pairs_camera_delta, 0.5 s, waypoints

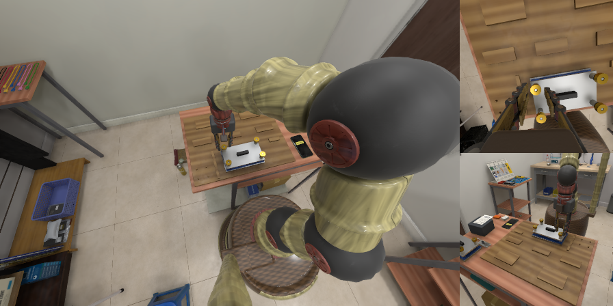R -27 -42 755, 1 48 88, 99 -12 6, 37. Camera 759, 0 -47 -88

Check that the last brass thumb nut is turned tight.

position x=-1 y=+7 z=+11 rotation rx=+0.0 ry=-0.5 rz=-0.3 grip=-20
